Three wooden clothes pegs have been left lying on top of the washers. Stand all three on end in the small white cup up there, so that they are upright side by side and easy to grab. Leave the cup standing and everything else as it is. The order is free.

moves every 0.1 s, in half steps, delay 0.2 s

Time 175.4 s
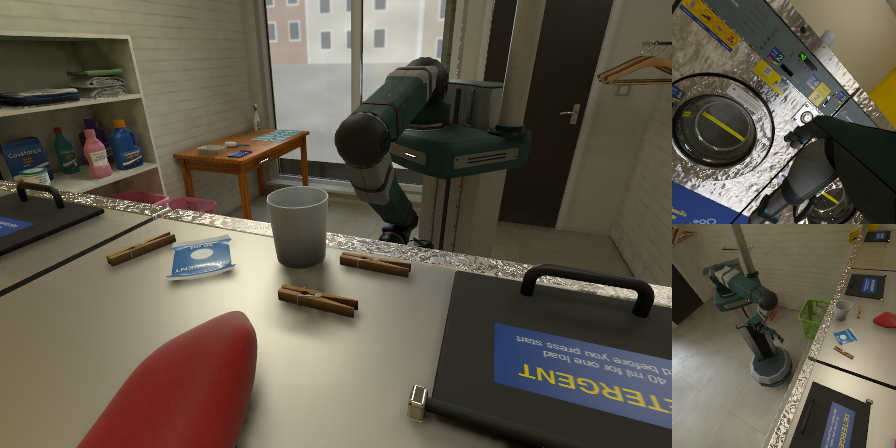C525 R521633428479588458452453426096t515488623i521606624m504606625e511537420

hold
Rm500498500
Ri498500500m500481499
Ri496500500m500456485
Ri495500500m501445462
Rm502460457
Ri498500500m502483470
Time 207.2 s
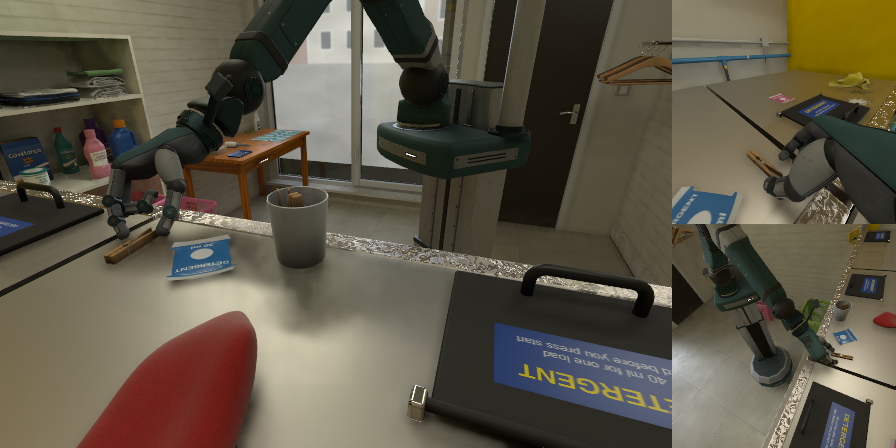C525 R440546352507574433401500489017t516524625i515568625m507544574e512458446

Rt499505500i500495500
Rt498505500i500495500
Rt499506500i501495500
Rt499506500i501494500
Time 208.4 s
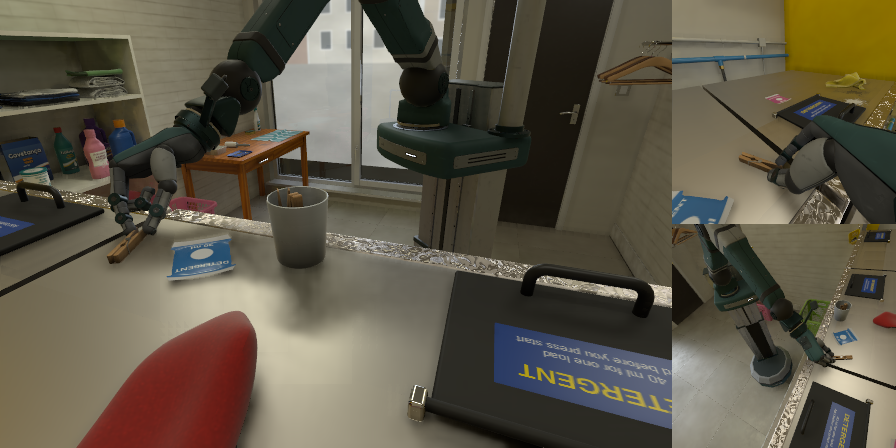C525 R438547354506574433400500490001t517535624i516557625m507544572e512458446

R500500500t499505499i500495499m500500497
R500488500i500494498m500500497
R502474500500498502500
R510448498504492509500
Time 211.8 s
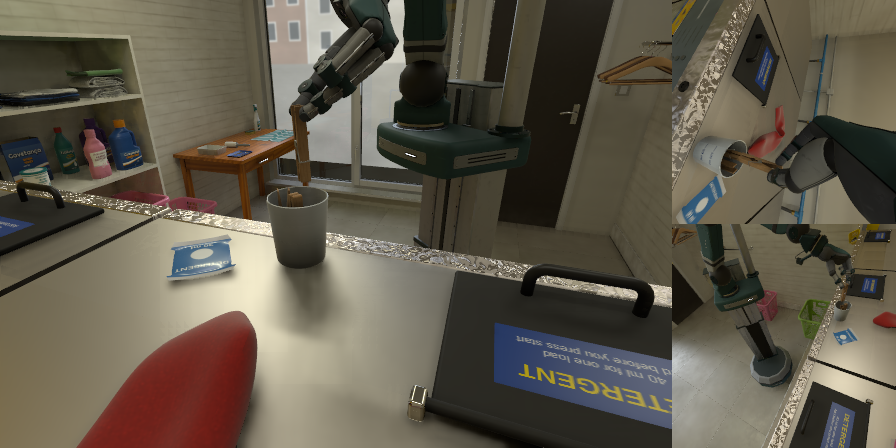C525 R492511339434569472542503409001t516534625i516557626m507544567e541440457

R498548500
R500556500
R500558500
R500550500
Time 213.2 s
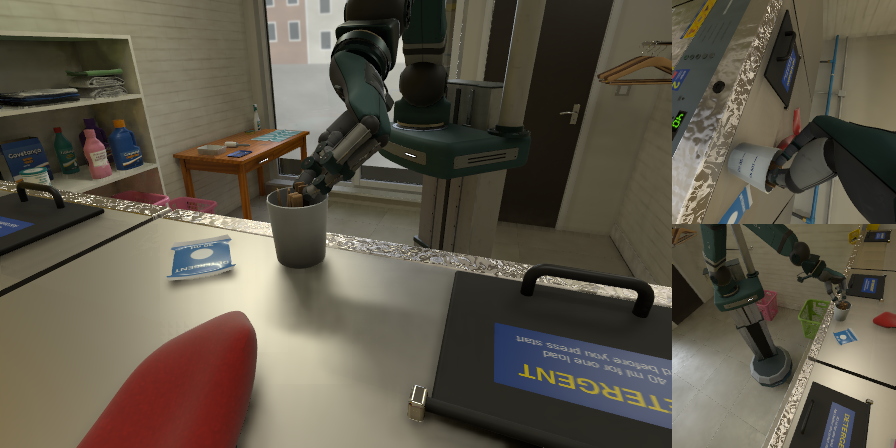C525 R492530340433569473543505410001t516534625i516558626m507544567e538444450

Rt500497500i500503500
Rt500495500i499505500
Ri499504500
Rt499498500m500500502
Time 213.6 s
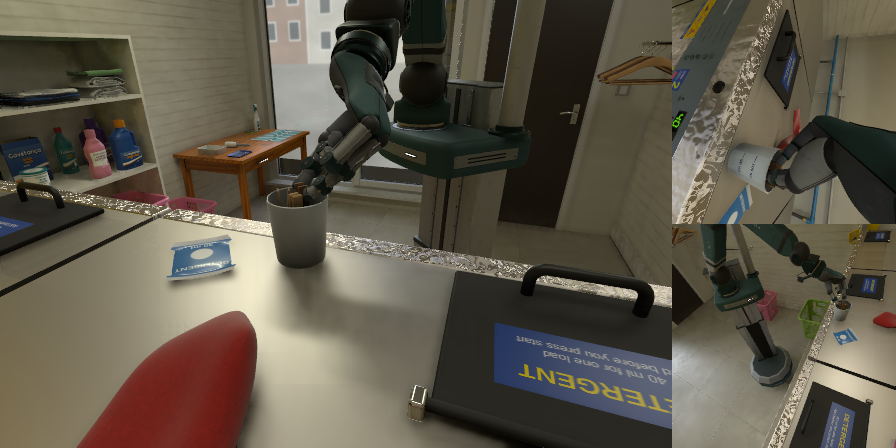C525 R492530340433569473543505410004t516533625i516559626m507544567e538444450

hold
Rm500500502
Rm500500502
hold
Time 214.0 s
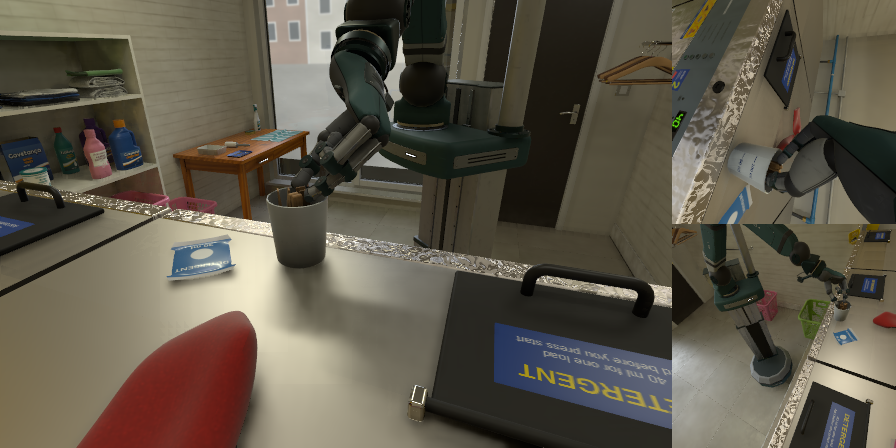C525 R492530340433569473543505410009t516529625i515563626m507544569e538444450

R500494500
R502486501
R505472503m500500501
R507464504500498500500t500501499m499500502
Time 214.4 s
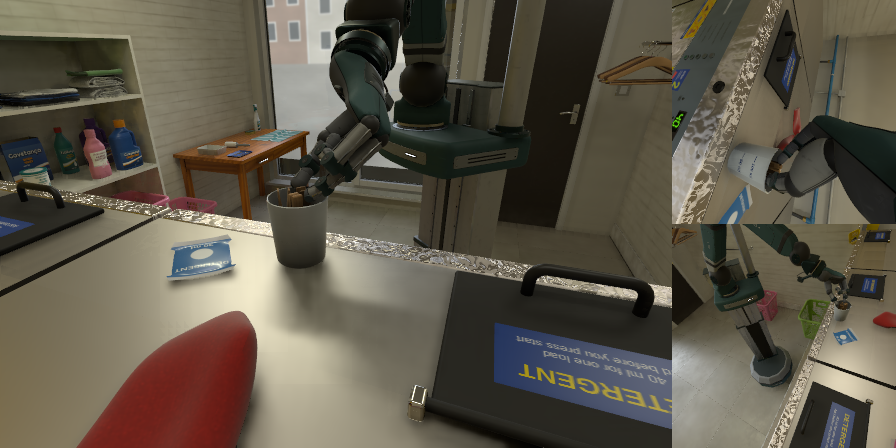C525 R492529340433569473543505410009t516529625i515563626m507544570e538444450

R505466503
R503476503m500500502
R500488502m500500502
R500496500
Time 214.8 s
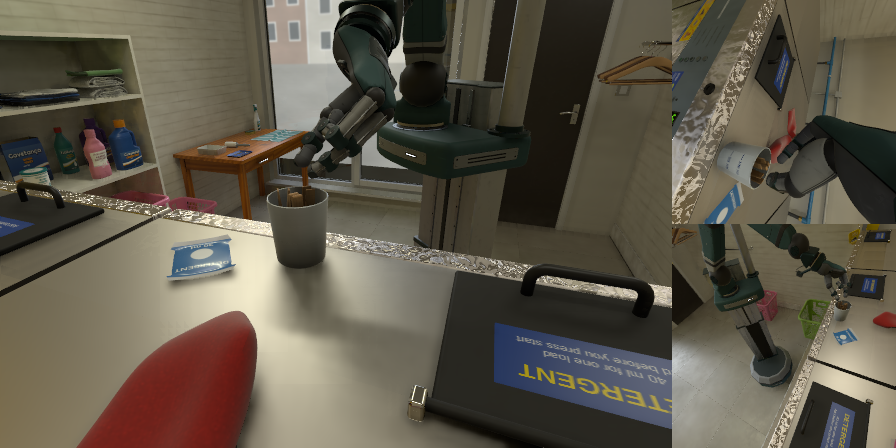C525 R493523340433569472543505410009t516530624i515563626m506544572e540442453

hold
hold
hold
hold
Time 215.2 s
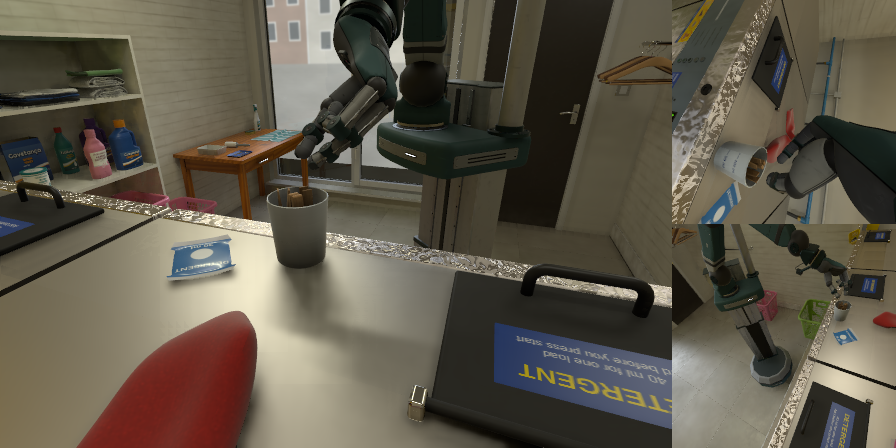C525 R493522340433569472543505410008t516530624i515563626m506544574e540442454

hold
hold
R505486511t499496500i500504499
R511472526t499484500i500516499
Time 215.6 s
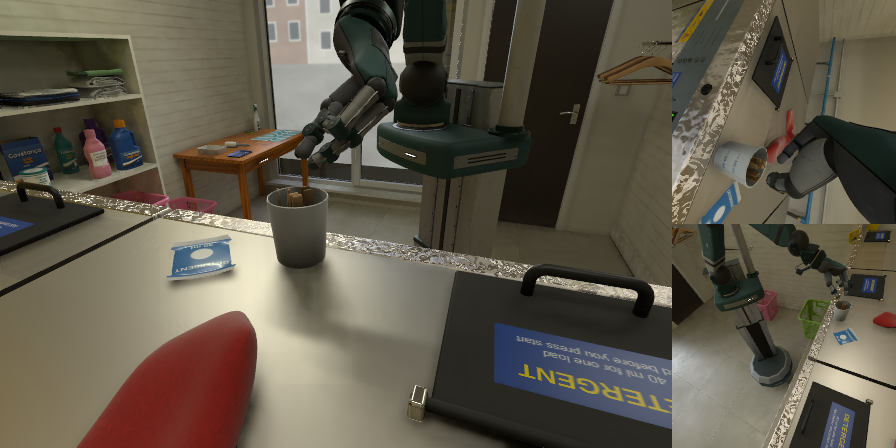C525 R493522340433569472543505410008t516530624i515563626m506544574e540442454

R521456557492508492500t500484500i500516500
R532450583483516484500
R540456605475524474500t500495500i500504500
R542470613469528467500
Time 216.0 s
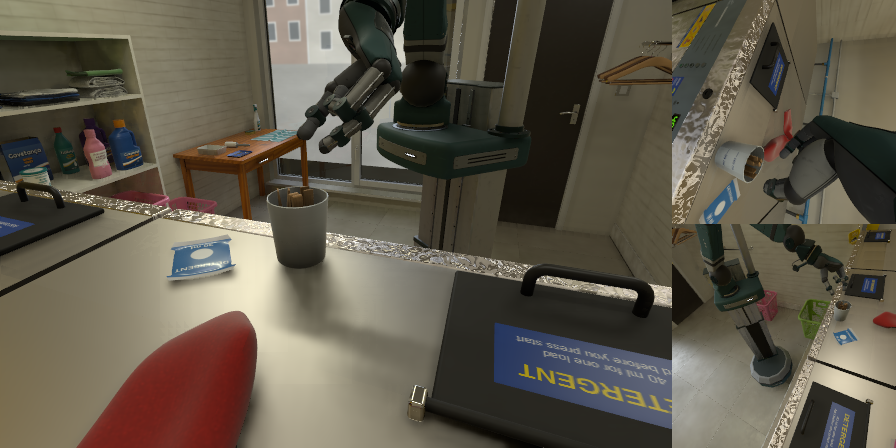C525 R496517345434570472542503409027t515518624i515576625m506544574e542439461

R538482606471526468500
R531488589477520475500
R519492559486512485500
R510496530494506493500
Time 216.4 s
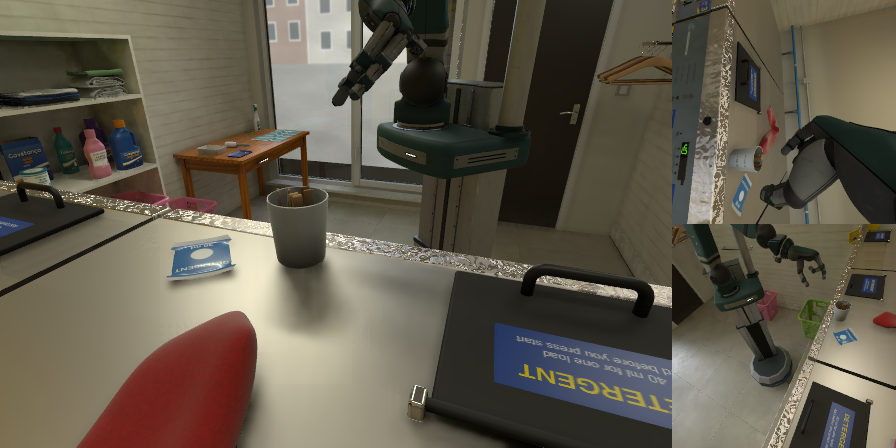C525 R504510367444576468524477406034t515513624i515580625m506544574e551433484

R502500510
hold
R498500500
hold
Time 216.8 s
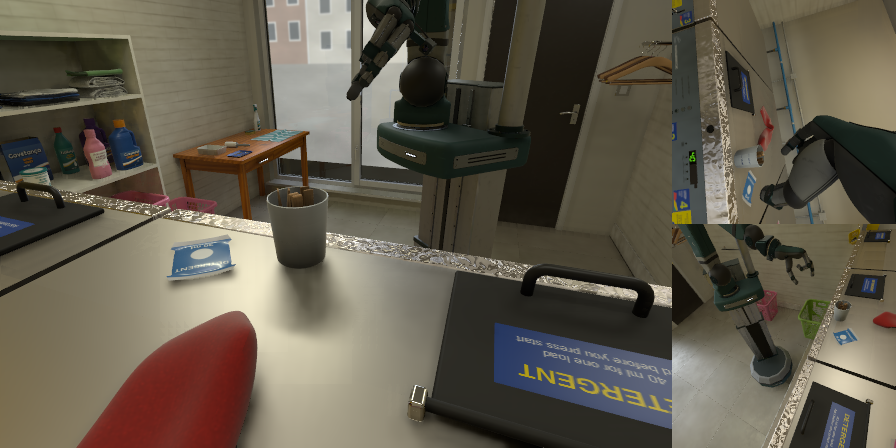C525 R507509375447578465517470406034t515513624i515580625m506544574e554432493

hold
hold
hold
hold
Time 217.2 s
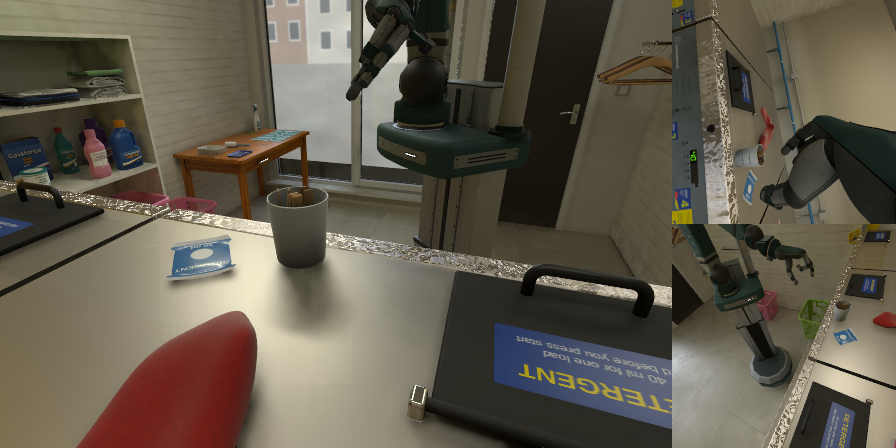C525 R507509375447578466517470406034t515513624i515580625m506544574e554432493

hold
hold
hold
hold
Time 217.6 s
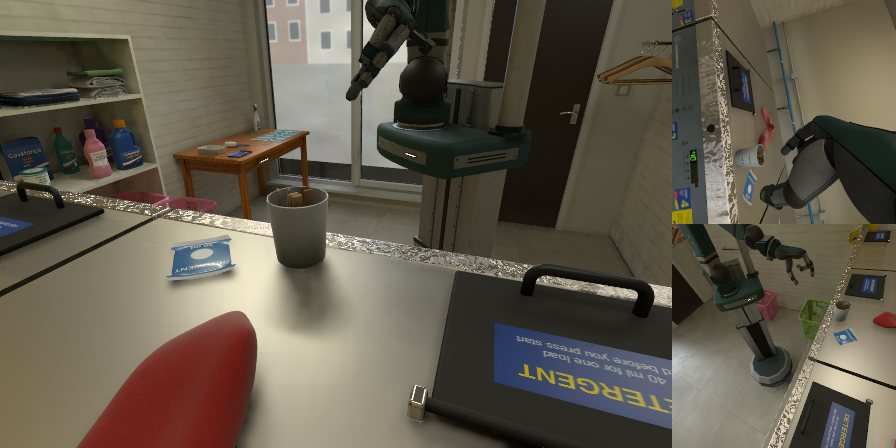C525 R507509375447578466517470406034t515513624i515580625m506544574e554432493

hold
hold
hold
hold
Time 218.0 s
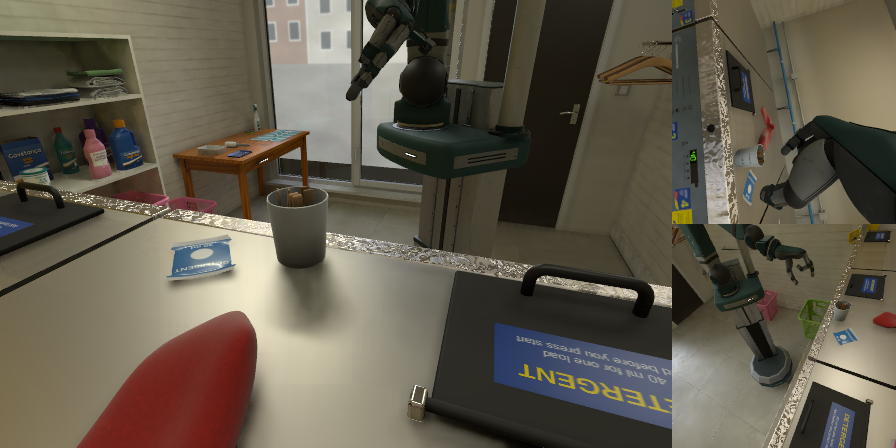C525 R507509375447578466517470406034t515513624i515580625m506544574e554432493

done
